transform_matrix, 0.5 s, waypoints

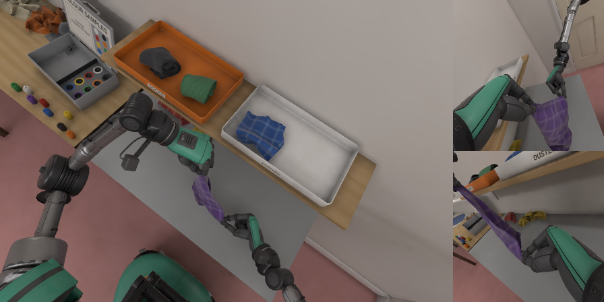R 453 -8 208, -25 81 -53, 97 25 -9, 0, tips 15 40 125, 17 50 125, 6 45 63, -10 43 56, -22 42 51. L 486 115 384, -1 -26 -97, -39 89 -24, 0, tips 16 -39 125, 17 -52 126, 6 -45 63, -10 -43 56, -22 -42 51. Base. Camera 322 3 978, 38 15 -91, 58 -81 11
right matrix: -0.060 0.966 -0.253 0.453 0.531 0.245 0.811 -0.008 0.845 -0.085 -0.527 0.208; gripper: 0.000; thumb: 0.015 0.040 0.125; index: 0.017 0.050 0.125; middle: 0.006 0.045 0.063; ring: -0.010 0.043 0.056; little: -0.022 0.042 0.051
left matrix: -0.920 -0.391 -0.007 0.486 -0.376 0.889 -0.260 0.115 0.108 -0.237 -0.966 0.384; gripper: 0.000; thumb: 0.016 -0.039 0.125; index: 0.017 -0.052 0.126; middle: 0.006 -0.045 0.063; ring: -0.010 -0.043 0.056; little: -0.022 -0.042 0.051
base: 0.000 0.000 0.000

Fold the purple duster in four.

right matrix: -0.222 0.898 -0.380 0.456 0.623 0.430 0.654 -0.045 0.750 -0.092 -0.655 0.224; thumb: 0.019 0.069 0.111; index: 0.023 0.022 0.110; little: -0.021 0.042 0.051
left matrix: -0.829 -0.559 -0.013 0.481 -0.534 0.800 -0.273 0.120 0.163 -0.219 -0.962 0.365; thumb: 0.018 -0.070 0.110; index: 0.023 -0.021 0.110
